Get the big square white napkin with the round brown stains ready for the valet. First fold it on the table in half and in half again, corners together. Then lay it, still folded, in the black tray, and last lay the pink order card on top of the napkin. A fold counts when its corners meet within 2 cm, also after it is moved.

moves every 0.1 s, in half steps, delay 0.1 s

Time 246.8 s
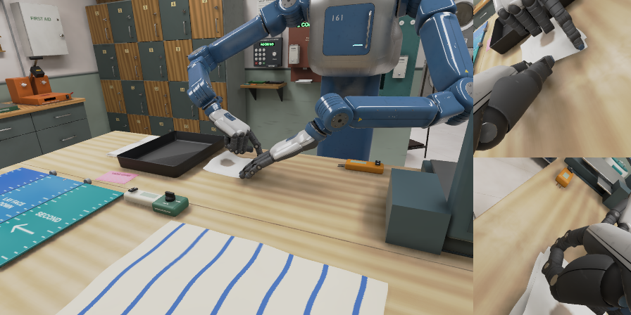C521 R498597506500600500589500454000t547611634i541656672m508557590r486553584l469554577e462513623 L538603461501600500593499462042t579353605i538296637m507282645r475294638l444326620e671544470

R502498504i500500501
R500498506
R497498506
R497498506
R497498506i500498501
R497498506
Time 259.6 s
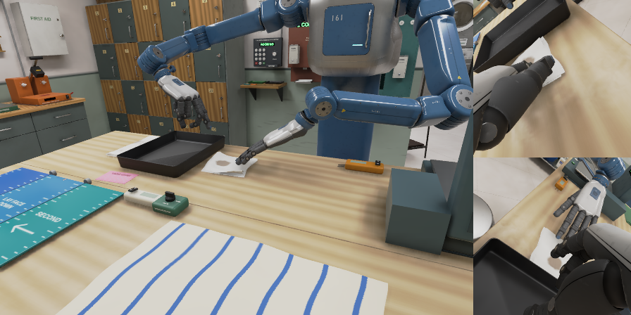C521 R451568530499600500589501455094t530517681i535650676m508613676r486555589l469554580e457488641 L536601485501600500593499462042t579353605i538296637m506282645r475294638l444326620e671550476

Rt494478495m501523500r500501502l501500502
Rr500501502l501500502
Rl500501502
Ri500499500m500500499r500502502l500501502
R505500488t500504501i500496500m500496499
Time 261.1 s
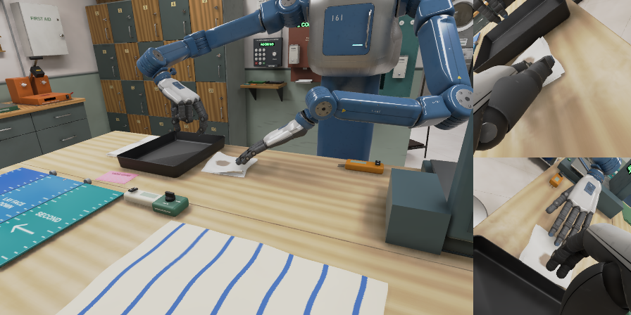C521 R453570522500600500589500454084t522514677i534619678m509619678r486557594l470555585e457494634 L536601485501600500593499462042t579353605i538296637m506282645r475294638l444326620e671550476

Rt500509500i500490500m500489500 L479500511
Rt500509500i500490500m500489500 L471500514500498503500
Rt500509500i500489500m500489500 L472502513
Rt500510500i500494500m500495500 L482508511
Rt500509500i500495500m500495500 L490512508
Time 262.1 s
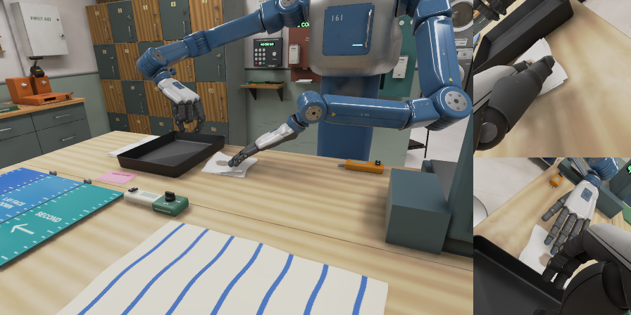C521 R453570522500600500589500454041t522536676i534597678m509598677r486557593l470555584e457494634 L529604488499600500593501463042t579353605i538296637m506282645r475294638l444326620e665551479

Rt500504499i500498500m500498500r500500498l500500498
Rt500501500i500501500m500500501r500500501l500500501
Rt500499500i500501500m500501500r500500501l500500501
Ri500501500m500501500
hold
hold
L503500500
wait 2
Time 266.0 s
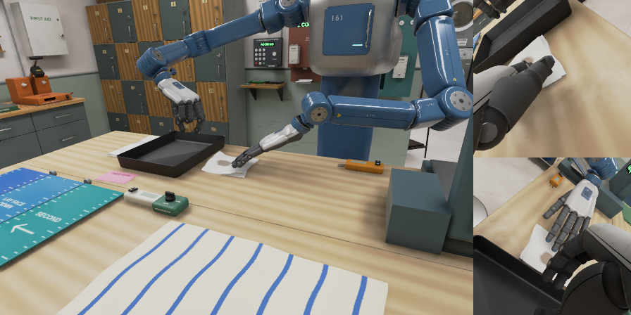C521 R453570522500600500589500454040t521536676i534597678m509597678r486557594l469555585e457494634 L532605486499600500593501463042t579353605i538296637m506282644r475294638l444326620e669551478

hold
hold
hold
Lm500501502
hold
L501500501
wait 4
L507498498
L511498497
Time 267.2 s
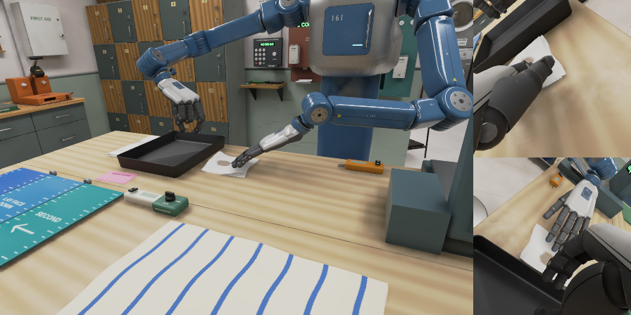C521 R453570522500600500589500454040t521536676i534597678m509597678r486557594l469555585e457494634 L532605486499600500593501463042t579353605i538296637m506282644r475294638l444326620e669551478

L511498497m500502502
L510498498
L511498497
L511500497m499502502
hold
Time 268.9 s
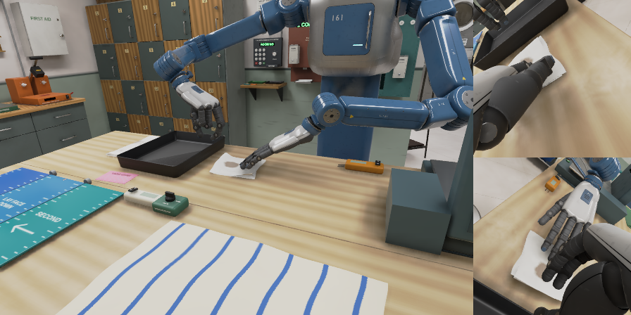C521 R473573510500600501589500455040t521536676i534597678m509597678r486557594l469555585e458500627 L540605482498600500593502463042t579353605i538296637m506282645r475294638l444326620e677551477

R551534476 L521500492m501502503
R546540479497500500500 L522500493
R539542484 L520500493m501503503
R531536487 L517500494m500502501
R520520493 L511500497m500503502
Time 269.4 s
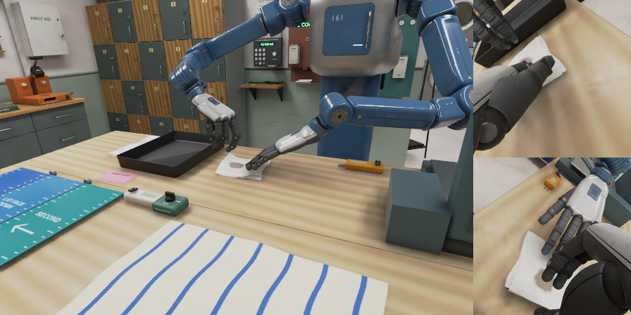C521 R486583503500600500589500455040t521536676i534597678m509597678r486557594l469555585e460508621 L545605480499600500593501463042t579353605i538296637m507281645r475294638l444326620e681550476

hold
Lm499503503
R501496501
Lm499503504
hold
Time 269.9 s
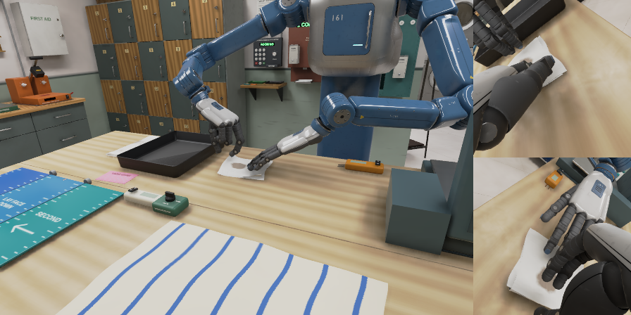C521 R488586502500600500589500455040t521536676i534597678m509597678r486557594l469555585e461510620 L546605479499600500593501463042t579353605i538296637m506282644r475294638l444326620e682550476

R501500499
R501508490498492496500
R499520480498484493500
R498524479498482493500
R498524482498486496500e509520457
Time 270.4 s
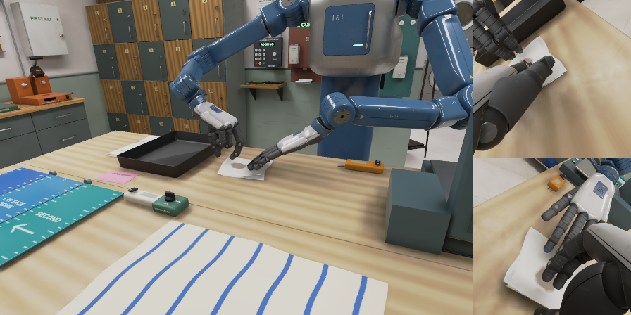C521 R488589499504600499592496462040t521536676i534597678m509597678r486557594l469555585e462513616 L546605479499600500593501463042t579353605i538296637m506282645r475294638l444326620e682550476

R499518489499492499500
R501514496
R504514501
R503514503
R501508501
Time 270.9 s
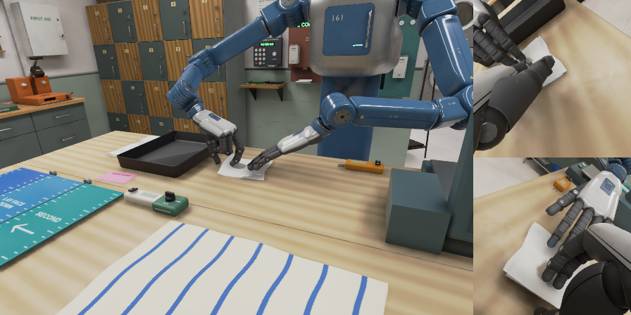C521 R487595497505600498594494467040t521536676i534597678m509597678r486557594l469555585e463516611 L546605479498600500593502463042t579353605i538296637m506282645r475294638l444326620e682550476

hold
R503500500
hold
hold
R501498501498500496500t499502500i500497500m500497500
R501496501497500492500t499506500i500494500m500493500
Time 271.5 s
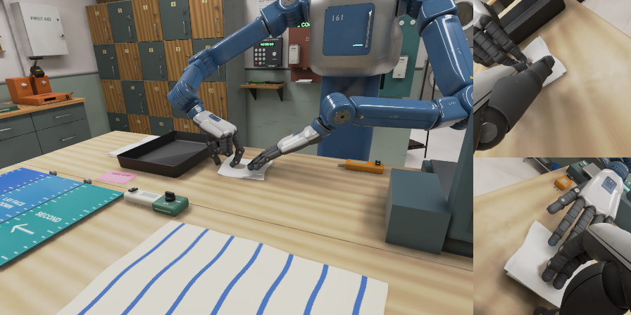C521 R487595497505600498594495466040t522536676i534597678m509597678r486557594l469555585e464517611 L546605479498600500593502463042t579353605i538296637m506282645r475294638l444326620e682550476

R500496503495500490500t499510500i500491500m500495500 Lm500502503
R500496503497500492500t500504500i500495500m500495500
R501496501t500503500i500496500m500496500
R503496500500500497500t501500500i500499500m500499500
Rt501504499i500497499m500499499r500500498l501500498
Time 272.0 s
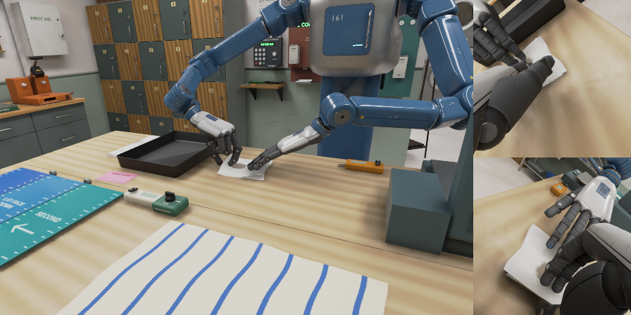C521 R487595497511599496594488467024t521543676i534589678m509589678r486557594l469555585e464518612 L546605479498600500593502463042t579353605i538296637m506282645r475294638l444326620e682550476

R501498501t500500501i500499500m500499500r501500500l501500500
Rt500499500i500501500m501500500r500500501 Lm500503502
Rt500502499i500499500m500498500r500500499l500500499
Rt500508498i499496499m500496499r500500496l500500496
Rt500509498i499495499m499495499l501501496
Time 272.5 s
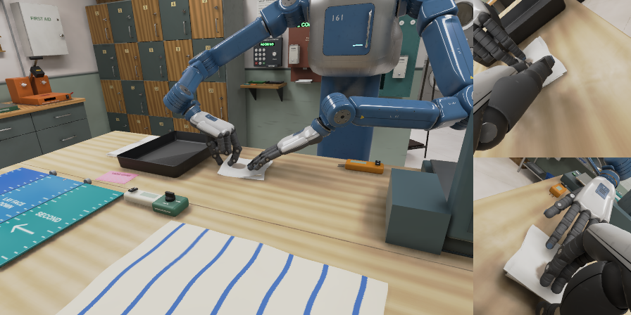C521 R487595497512599496593487467022t522545676i534587678m509588678r486557594l470555584e464518612 L546605479498600500593502463042t579353605i538296637m506283645r475294638l444326620e682550476

Rm500497499r500500496l501501496
Rt500494502i501503501m500502501r500500504l500500503
Rt500496502i501502501m500501501r500500503
Rt500500501i501500500m500499500r499501499l500500499
Rt500498500i500502500m500502500r499500501l500500501
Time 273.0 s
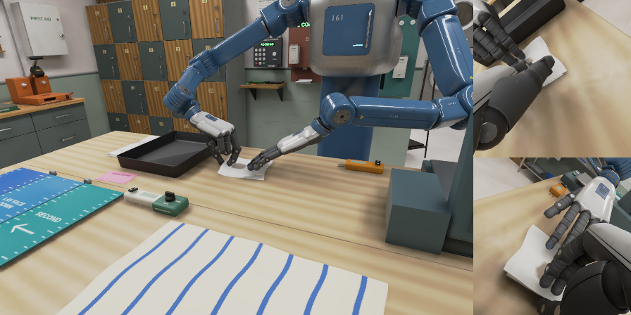C521 R487595497512599496593487467016t522548676i534585678m509585677r486557592l470555583e464518612 L546605479499600500593501463042t579353605i538296637m506282644r475294638l444326620e682550476

hold
Ri500502501m500502501r500500503 Lm499502504
R501498501t500496501i500503501m500503501l501500501
R500500503
Ri500502500m500502500 Lm500503503
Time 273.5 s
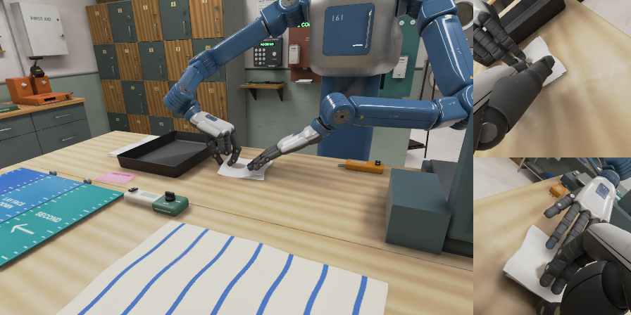C521 R487595497512599496593487467021t522546676i534588678m509588678r486557593l469555584e464518612 L546605479499600500593501463042t579353605i538296637m506282645r475294638l444326620e682550476

Lm500501501
Rt500497500 Lm500502502
R501500501 Lm500503503
Rt500496500
R501500501
Rt500496501
hold
Rt499495501 Lm500503503
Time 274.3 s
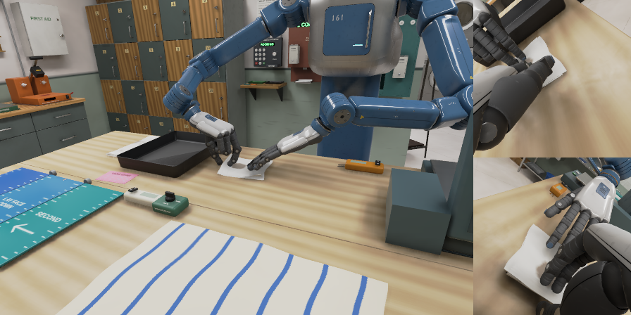C521 R487595497512599496593487467024t522545676i534589678m509589678r486557594l470555585e464518612 L546605479499600500593501463042t579353605i538296637m506282645r475294638l444326620e682550476

R506500500500500503500
R510500498
R513498498t499496501 Lm500503503
R514496496
R513494498
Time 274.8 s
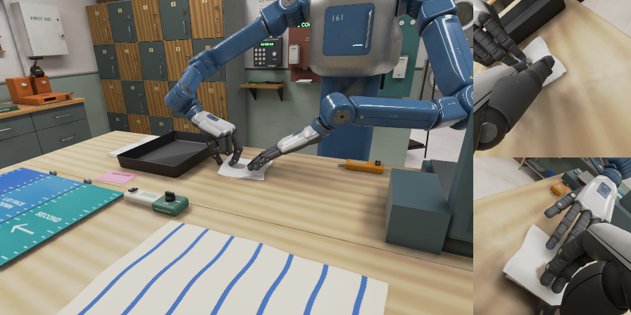C521 R488595497510599496594489467028t521540677i534589678m509589678r486557594l470555585e464518612 L546605479499600500593501463042t579353605i538296637m506282644r475294638l444326620e682550476

R510490498
R508488500t500502500
R508486500t500503500
R508486500
R507486498 Lm500503504
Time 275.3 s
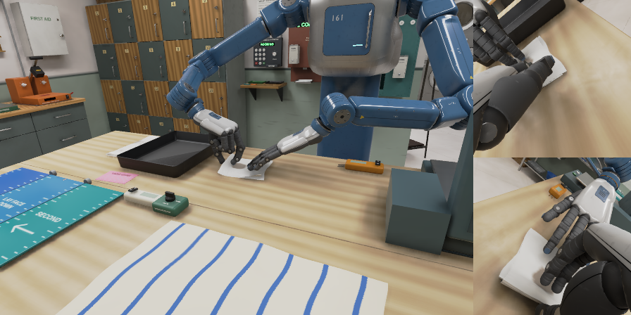C521 R490593496511599496594489467026t521542677i534589678m509589678r486557594l470555585e464518612 L546605479499600500593501463042t579353605i538296637m506282644r475294638l444326620e682550476

hold
hold
hold
R506500500
R506502500
R506504500501500499500
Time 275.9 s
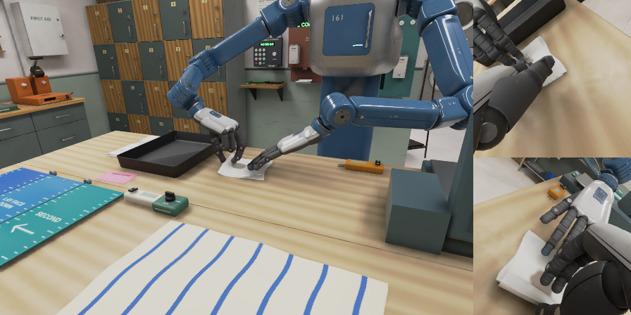C521 R490592496511599496594488467026t521543677i534589678m509589678r486557594l470555585e464517611 L546605479498600500593502463042t579353605i538296637m506282645r475294638l444326620e682550476

R506504500
R506504500
R507502501
R508502500
R510502498
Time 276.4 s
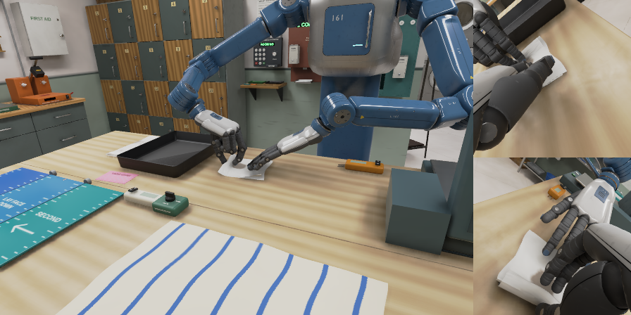C521 R491593495512599497594488467026t521543677i534589678m509589678r486557594l470555585e464518611 L546605479498600500593502463042t579353605i538296637m506282645r475294638l444326620e682550476

R508502497
R507502498
R506500500
Lm500503503
hold
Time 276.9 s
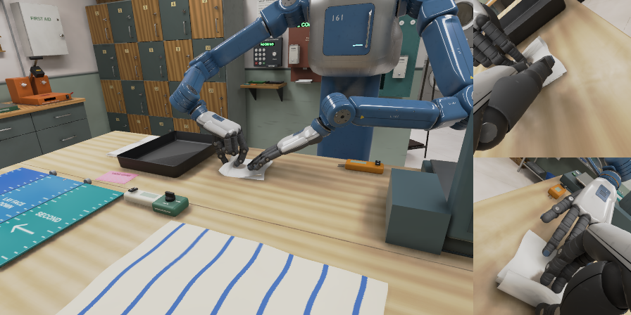C521 R493594495512599497594488467026t521543677i534589678m509589678r486557594l470555585e465519610 L546605479498600500593502463042t579353605i538296637m506282645r475294638l444326620e682550476

hold
R501498501500500506500
R501500501502500510500
R501498501503500511500
R500498503502500510500
Lm499502503
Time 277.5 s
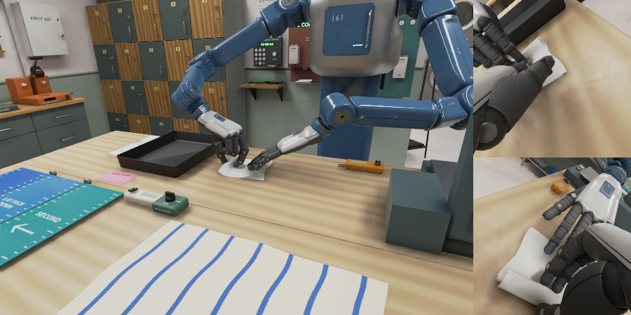C521 R492595495506600498594493466026t521543677i534589678m509589678r486557594l470555585e464518610 L546605479499600500593502463042t579353605i538296637m506282645r475294638l444326620e682550476

R501498501500500503500
hold
Lm500503503
Rt500503500i500497500m500498500
Rt500507500i500494500m500495500
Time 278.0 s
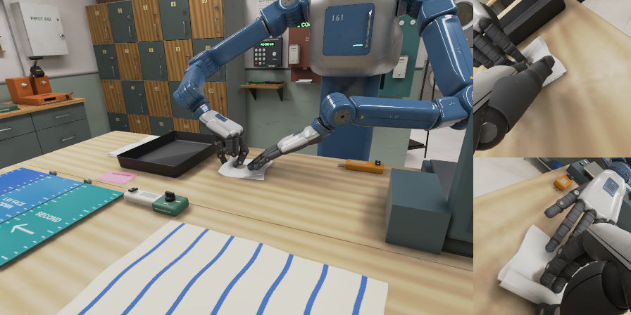C521 R492595495503600498594496466026t521543677i534589678m509589678r486557594l470555585e464518610 L546605479498600500593502463042t579353605i538296637m506282645r475294638l444326620e682550476

Ri500494500m500495500
Rt500506500i500494500m500495500
Rt500507499i500493499m500494499
Rt500508499i500492499m500494499
Rt501504499i499492499m500497499 Lm500503503
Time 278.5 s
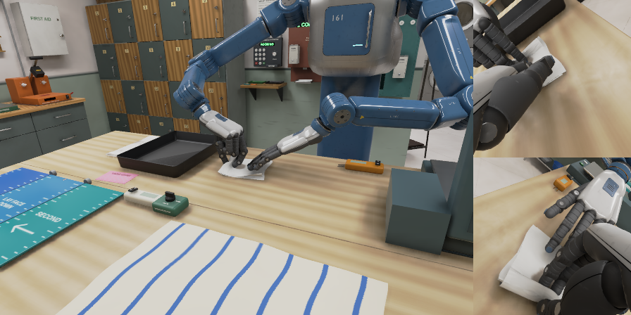C521 R492595495503600498594496467014t521548678i534583679m509585679r486557594l470555585e464518610 L546605479499600500593501463042t579353605i538296637m506282644r475294638l444326620e682550476

Rt501504499i499497499
Rt502513496i498492497m500494497r500500498l500500498
Rt503523493i497488496m499489496r500500496l501500496
Rt504528490i497485495m499486494r500500496
Rm499489495r500500496l501501496 Lm500503504
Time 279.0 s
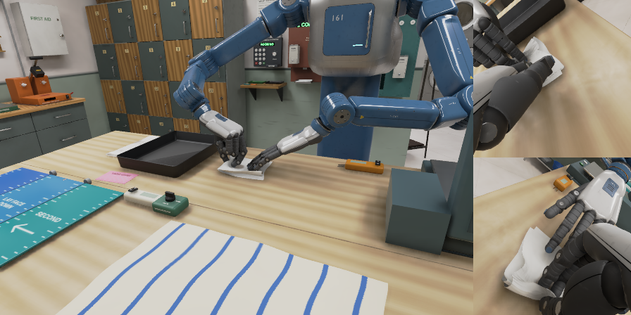C521 R492595495503600498594496467000t520557676i534577678m509580677r486557591l470555583e464518610 L546605479499600500593501463042t579353605i538296637m506282644r475294638l444326620e682550476

Rm499489495r500500496l501501496
Rr500501496
Rt504522492r500501496l500501497
Rr500501496l500501497 L503498500
Rr500501496l500501497 L501490501
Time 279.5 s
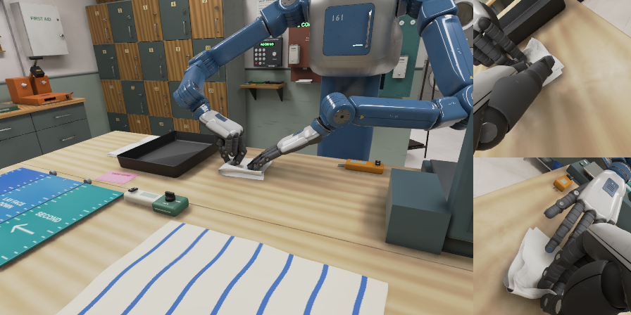C521 R492595495503600498594496466000t520558675i534576678m508579677r486558585l470557577e464518610 L546605479499600500593501463042t579353605i538296637m506282644r475294638l444326620e682550476

Rl500501497 L499482501m501504504
Rr499502498l500501498 L497474503
Rr499502498l500501498 L500468503m500499498
Rl500501499 L509456502m500497496
Rr500502499 L521446500
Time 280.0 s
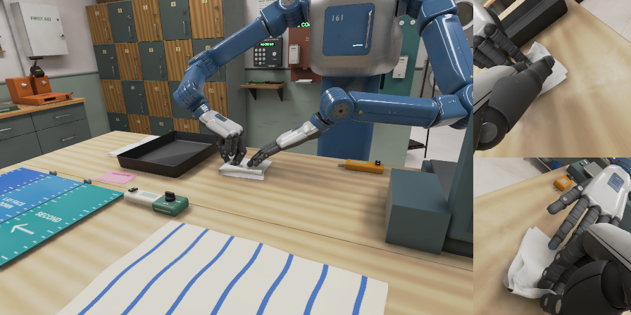C521 R492595495503600498594496466000t520558676i534576678m508579677r486560580l469559573e464518610 L545600479499600500593501463040t579353605i538296637m507285648r475294638l444326620e681549475

L545444501m500498499
L567452504
L567462507
L551472506
L529486504
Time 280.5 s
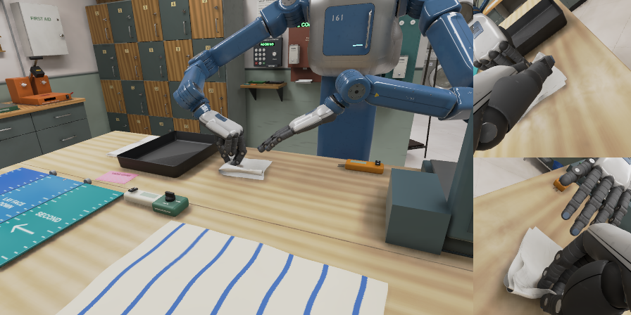C521 R492595495503600498594496466000t520558676i534576678m508579677r486561580l469559572e464518610 L557588480499600500593501463042t579353605i538296637m507282645r475294638l444326620e692545472

L511496502
hold
hold
R497476506
R489456509501502501500e489476503
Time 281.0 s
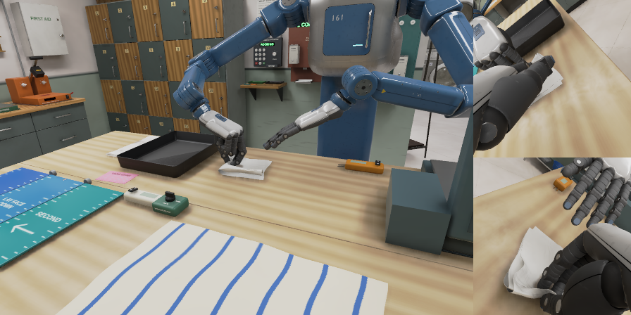C521 R492595495504600498594496466000t520558676i534576678m508579677r486561580l469559572e464518610 L560586480500600500593500463042t579353605i538296637m507282645r475294638l444326620e695544471

R482444511
R479444514501504501500
R473444518502504504500
R466446523502506504500
R459454530501506501500
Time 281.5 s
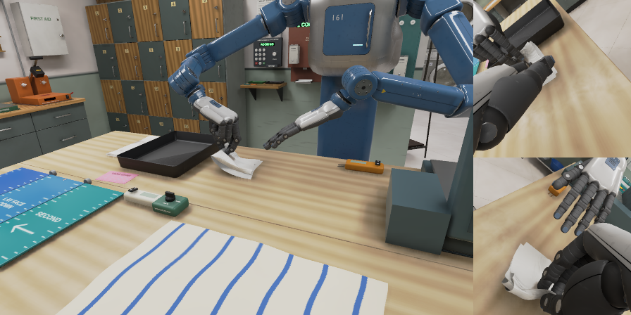C521 R486582498501600499593498464000t520558676i534576678m508579677r486561580l469559572e461510614 L560586480500600500593500463042t579353605i538296637m507282645r475294638l444326620e695544471

R453460533501508501500
R448468536501508501500
R444476538501508501500
R442484540500506500500
R440492540500506500500
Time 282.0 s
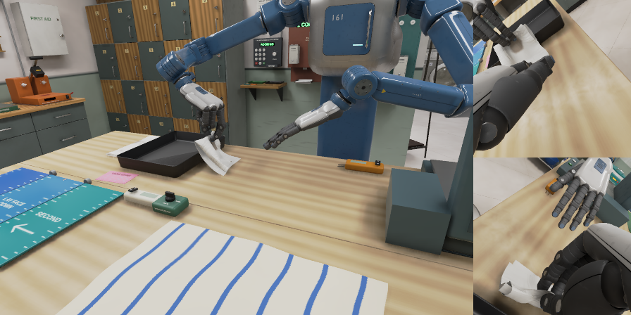C521 R473573507500600500591500458000t519558676i534576678m508579677r486561580l469559572e458502624 L560586480500600500593500463042t579353605i538296637m507282645r475294638l444326620e695544471

R441498541503506500500
R440500540501506501500e495480517
R441504538501504501500
R439508537
R441512535
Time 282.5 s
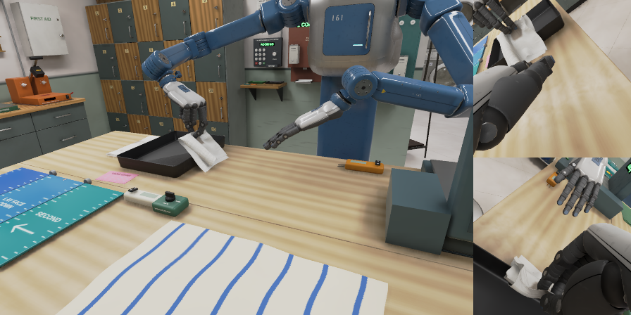C521 R457573518500600500588500453000t519558676i534576678m508579677r486561580l469559572e457495632 L560586480500600500593500463042t579353605i538296637m507282645r475294638l444326620e695544471

R442518537
R445522534
R448524531
R452528529
R456530528
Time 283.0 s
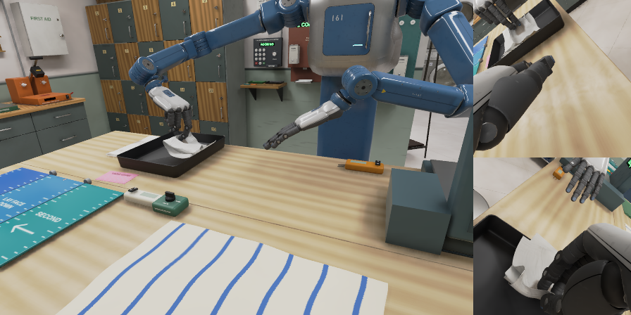C521 R441578527501600500588499453000t519558676i534576678m508579677r486561580l469559572e457495634 L560586480500600500593500463042t579353605i538296637m507282645r475294638l444326620e695544471

R459530525
R461528522
R463526520
R464526522e500512479
R467524519
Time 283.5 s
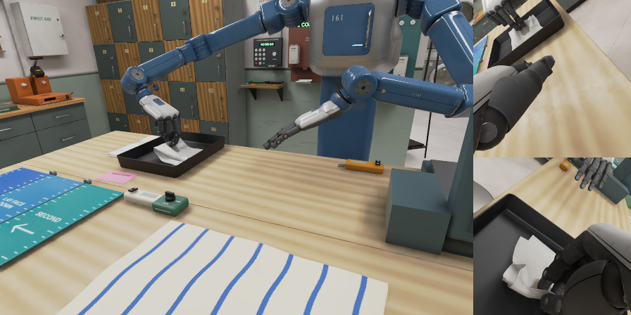C521 R429587533501600500588499453000t519558676i534576678m508579677r486561580l469559572e458499632 L560586480500600500593500463042t579353605i538296637m507282645r475294638l444326620e695544471

R472520515
R485512511
hold
hold
hold
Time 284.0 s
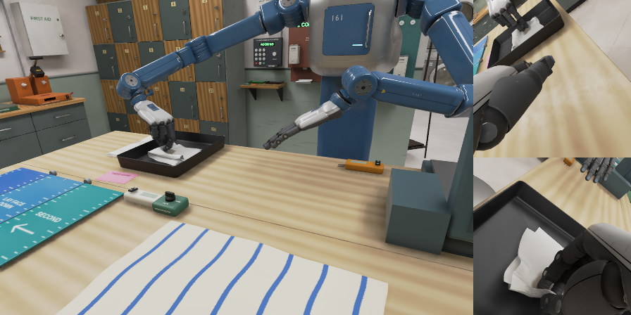C521 R423592537500600500588500453000t519558676i534576678m508579677r486561580l469559572e458500630 L560586480500600500593500463042t579353605i538296637m507282645r475294638l444326620e695544471

hold
hold
R501496501t504512495i498496497m500496497r500499502l501499502
Rt502493500i499510500m500508500r500495505l501498504
Rt502479501i499517500m500517500r500497512l501497510
Rt501476502i500520501m500517501r500498510l501498506
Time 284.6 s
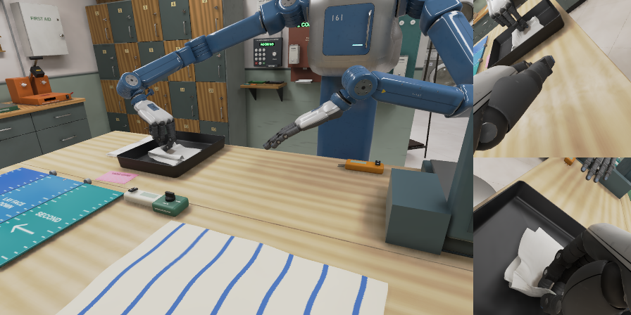C521 R423592537500600500588500453001t520558675i533579677m509581677r486559582l469558574e458500630 L560586480500600500593500463042t579353605i538296637m507282645r475294638l444326620e695544471

Rt500484501i500512501l500499503
Rt500495500m500503500r500500503l500500502
hold
Rl501500502
R503494500l501500502
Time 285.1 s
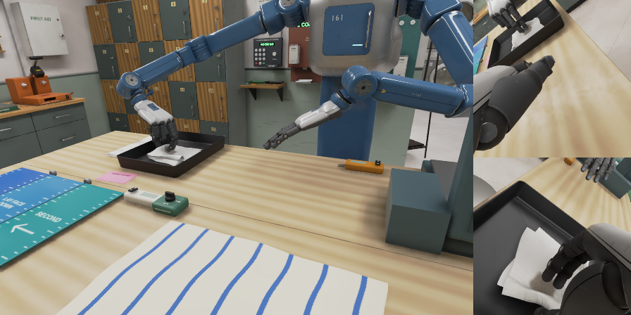C521 R423592537500600500588500453041t521535676i533598679m509598677r486557593l469556582e458500630 L560586480500600500593500463042t579353605i538296637m507282645r475294638l444326620e695544471

hold
hold
R503496503
hold
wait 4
R503472500
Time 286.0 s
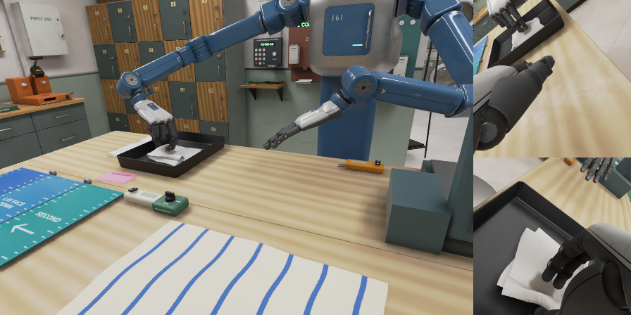C521 R423591537500600500588500453041t521535676i533598679m509598677r486557594l470556584e458500630 L560586480500600500593500463042t579353605i538296637m507282645r475294638l444326620e695544471

R501446501
R500430503
R497430506
R482426511
R468426517
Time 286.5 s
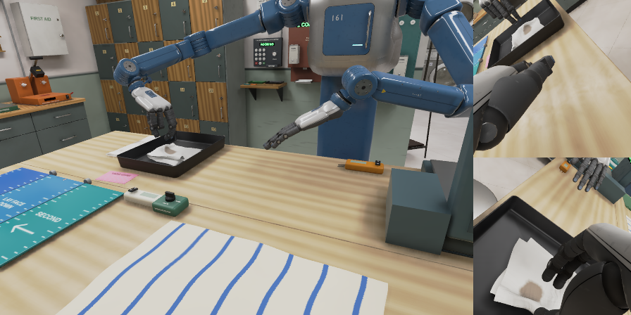C521 R422577537499600500588501453041t521535676i533598679m509598677r486557594l470556584e457495633 L560586480500600500593500463042t579353605i538296637m507282645r475294638l444326620e695544471

R463438520
R468454517
R485476511
R496490504
hold
